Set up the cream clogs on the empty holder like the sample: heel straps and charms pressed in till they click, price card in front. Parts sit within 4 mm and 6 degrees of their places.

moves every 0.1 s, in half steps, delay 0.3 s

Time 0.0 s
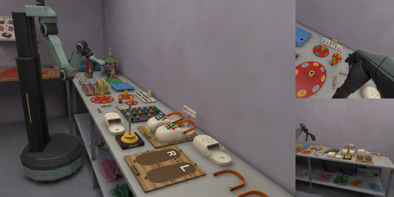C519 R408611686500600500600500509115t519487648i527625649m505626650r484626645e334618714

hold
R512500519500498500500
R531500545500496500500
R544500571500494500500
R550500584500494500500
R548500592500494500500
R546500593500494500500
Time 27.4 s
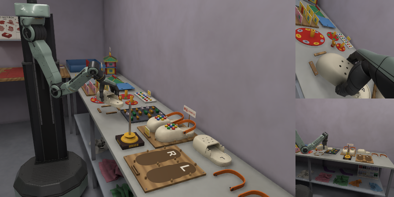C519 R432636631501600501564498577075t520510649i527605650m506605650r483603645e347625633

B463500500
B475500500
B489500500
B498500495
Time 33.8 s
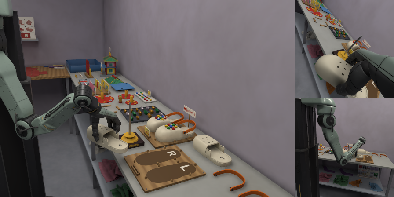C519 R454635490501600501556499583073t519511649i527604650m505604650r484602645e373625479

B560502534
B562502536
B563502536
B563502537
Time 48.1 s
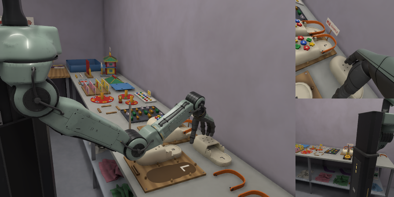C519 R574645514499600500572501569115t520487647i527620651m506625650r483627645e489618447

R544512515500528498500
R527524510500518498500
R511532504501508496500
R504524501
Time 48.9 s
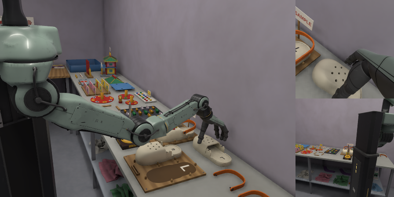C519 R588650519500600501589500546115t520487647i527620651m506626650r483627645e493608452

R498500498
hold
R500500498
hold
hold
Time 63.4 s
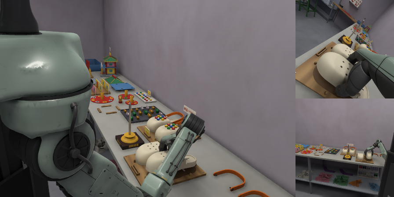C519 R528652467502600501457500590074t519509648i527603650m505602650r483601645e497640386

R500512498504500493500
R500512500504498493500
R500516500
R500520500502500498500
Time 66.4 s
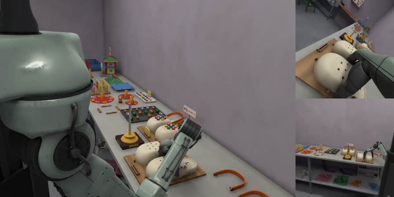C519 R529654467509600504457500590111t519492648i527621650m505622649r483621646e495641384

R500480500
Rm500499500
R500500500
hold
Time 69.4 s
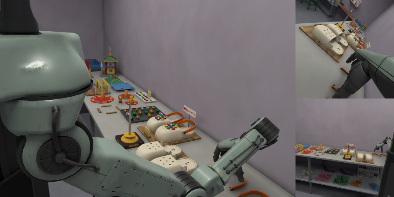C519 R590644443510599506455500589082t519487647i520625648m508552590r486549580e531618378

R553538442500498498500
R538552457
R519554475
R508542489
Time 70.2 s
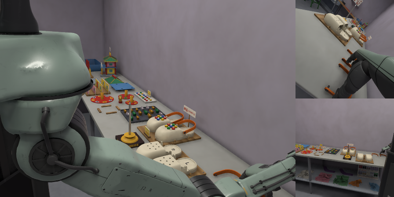C519 R607659424512599506454500589082t519487647i520625648m508552590r486549580e539614368

hold
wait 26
R502510500500506500500
R504522499500510500500
R502524498
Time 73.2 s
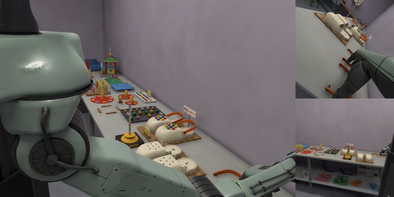C519 R607660424512599506454500589082t519487647i520625648m508552590r486549580e539614368

R502520500
R500520500
R500518500
R500510500
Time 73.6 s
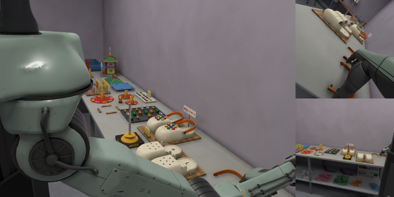C519 R608664424512599506458500591082t519487647i520625648m508552590r486549580e538616367

hold
hold
Rt500508501i499490502
Rt500509501i499488502
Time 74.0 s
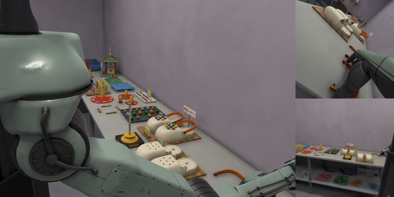C519 R608667424512599506458500591082t519487647i520625648m508552590r486549580e537616367

Rt500508501
Rt500505501i500495501
Rt500510503i501491502m500500497r500500498
Rt500515503i501486503m500499496r500500496
R500496500t500515503m500500496
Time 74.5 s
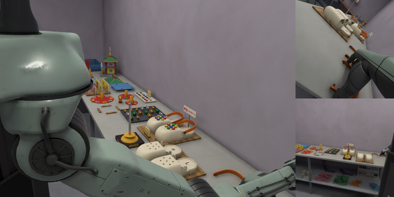C519 R608667424513599506458500591074t519492648i519618649m508552590r486549580e537616367

R500488500i500485502m500500496r500500496
R500474500m500500496r500500497
R500458500m500500496r500501497
R500450500t500513502i501488502m500500496r500501497
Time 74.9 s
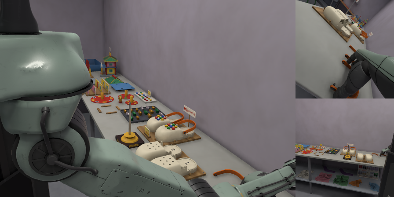C519 R608666424512599506458500591070t519495649i520616650m508552586r486549576e537616367

R500454500
R500470500t500511501m500500496r500501497
R500488500
Rm500501497r500501497
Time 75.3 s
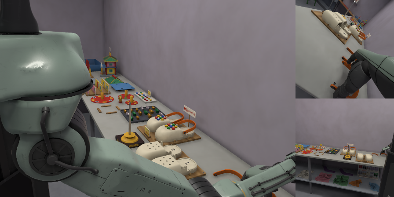C519 R608657424513599506458500591066t519497650i519613651m508552580r486550572e538614368

hold
hold
R498460500
R493426505500500498500
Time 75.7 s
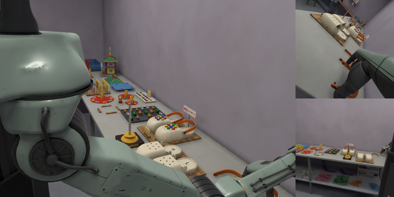C519 R608654424513599506458500591064t519499650i520611651m508553576r486551568e539614368

R466430524503500496500
R437456546503500495500
R420480561504500493500m500501499r500501500
R414496568504500493500
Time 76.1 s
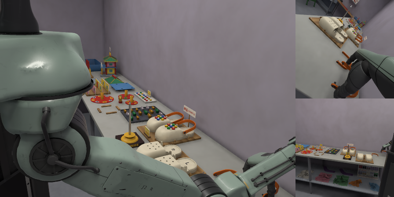C519 R605643426514599507458500591063t519500650i520611651m508553576r486551568e538614369

R413504565504498493500
R413504565506498491500
R413504565506500491500
R413504565506500493500
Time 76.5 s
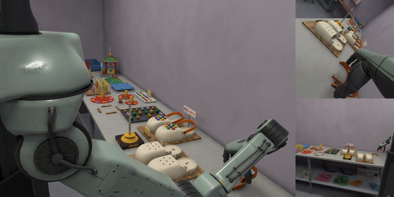C519 R587640441521597509458500591063t519500650i520610651m508554575r486552568e526625375

R413504565504498493500
R415504566504498493500
R415502566506500493500
R415502564506500491500
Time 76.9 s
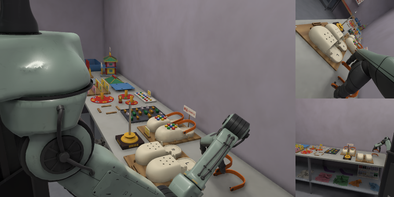C519 R567641456528595513457500590063t519500650i520610651m508554575r486552568e512634380

R420510559506498491500t501509501i500492500
R432518549505498495500
R459526530503500496500
R483532513
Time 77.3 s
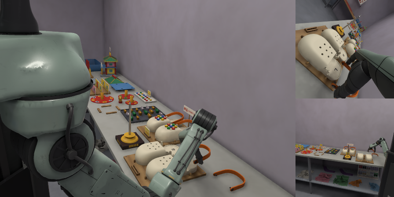C519 R549642470534593516457500590063t519500650i520610651m508554575r486552568e500639385

R495520503t500510501i500491501
R500508500
hold
hold
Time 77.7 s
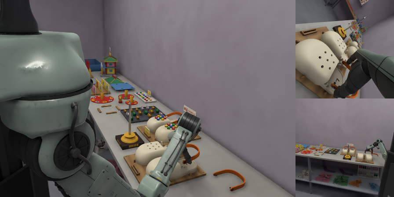C519 R543648474535592517457500590063t520500650i519611651m508554575r486552568e495642384

hold
R501500496502498498500
R501502494503496496500
hold
hold
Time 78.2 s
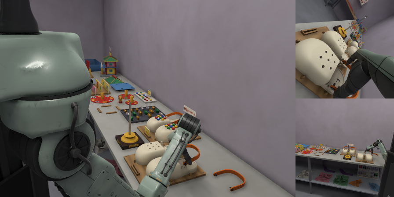C519 R543648474536592518457499590067t519498649i519614650m508554575r486552568e495642384

hold
hold
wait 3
R500502500
R500508502
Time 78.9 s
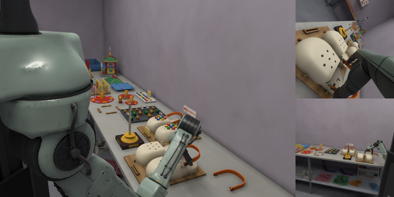C519 R543648474536591519456499590071t519495649i519616650m508554575r486552568e495642383

R500514500498502502500
R500518500
R500520500500500500500
R500518500
R500510500
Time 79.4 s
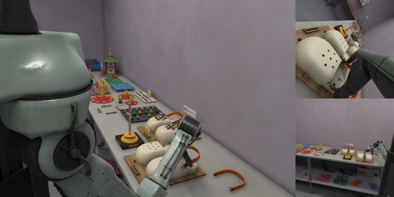C519 R543651474536592518456500590073t519493648i519618649m508554575r486552568e494643383

hold
hold
R500502498t499520502i502480502m500500501
R499504496502498500500t499529502i502471502
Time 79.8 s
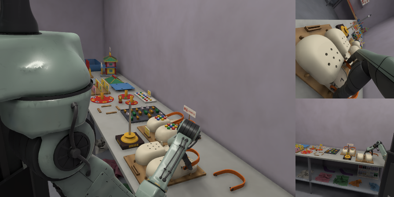C519 R543654474536591518456499590074t520493648i519618649m508554575r486552568e493643382

R500512498t500531502i502469502
R500522498
R500532498t502531502
R502538500
R502536500
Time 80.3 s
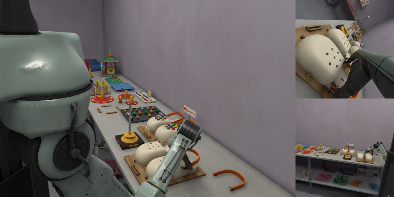C519 R543654474536591520455498590073t517494648i519618649m508554576r486552568e493644381

hold
R504520501
R504508501
R504496501
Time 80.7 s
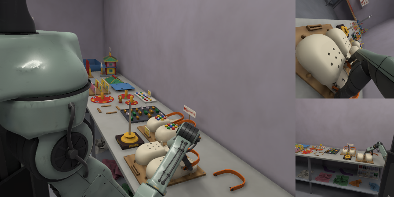C519 R543655474537591521456498590073t515494648i517618649m508554576r486552568e492645380

R502488498
R500488498
Rt500530502i501468502
hold
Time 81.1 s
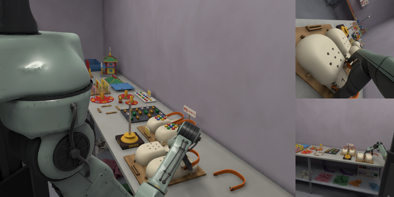C519 R543654474536591519455498589073t518494648i519618649m508554576r486552568e493644381

hold
hold
R500504500
R500508500500502502500
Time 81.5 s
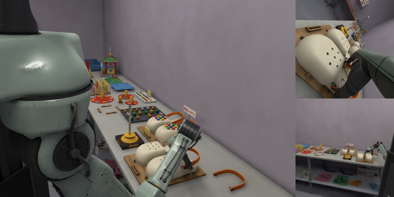C519 R543653474536591519455499589073t518494648i519617649m508554576r486552568e493644381

R500506500
R500502500t500523502i501476502
Rt500508501i500492501
Rt500499500i500501500
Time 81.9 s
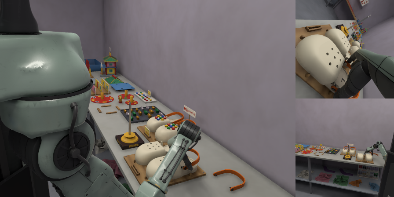C519 R543654474535592519456498590073t517494648i519617649m508554576r486552568e493644381

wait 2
Rt500500501i500500501
Rt500498500i500502500
Rt501495499i500505499m500499504r500499503
Rt502496499i501505499m500499508r500499506
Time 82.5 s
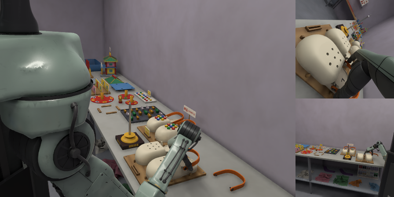C519 R543654474535592519456498590078t517490648i519621649m508554576r486552568e493644381

Ri501503499m500498509r500499506
Rt501501500i500499500m500500507r500499506
Ri500499500m500500505r500499505
Rr500498505
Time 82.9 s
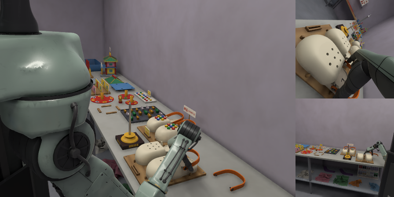C519 R543654474535592519456498590084t519485647i520626648m508552584r486551573e493644381

Rm500500502
R502496498t500502501i501500500
R503468496t500499500i500503499
R509438496498502502500i500504499
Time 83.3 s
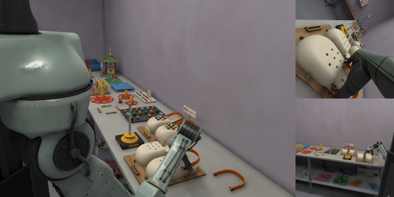C519 R543654474535592519456498590081t519487647i519623649m508552588r486548579e493644381

R539436488497502505500m500500501
R572450478494500509500i500503499
R592468472493500513500
R598480470493502515500i500499500
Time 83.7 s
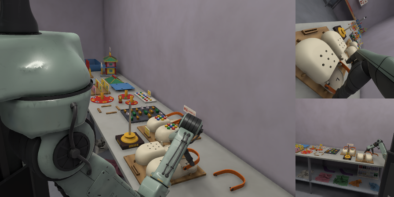C519 R547644473534592518457499590083t519487647i520625648m508552589r486548579e499639385

R598486470493502515500
R598486470493500513500
R598492470493500513500
R594502471493502513500
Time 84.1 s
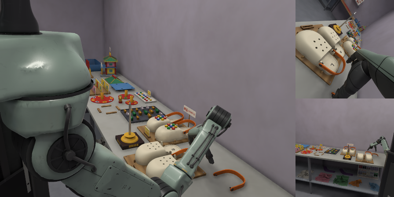C519 R568639466524596512457499590083t519487647i520624648m508552590r486548579e515628387

R579530476494502509500
R561560482497500505500
R533576489497500504500
R511578496
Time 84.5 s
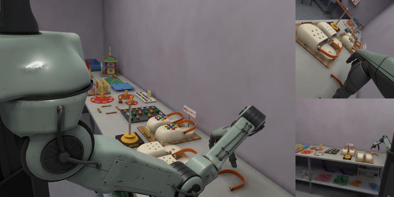C519 R588641460514599507458500591083t519486647i520625648m508552590r486548579e530614386

R500566500
R498546502
R498524502
hold
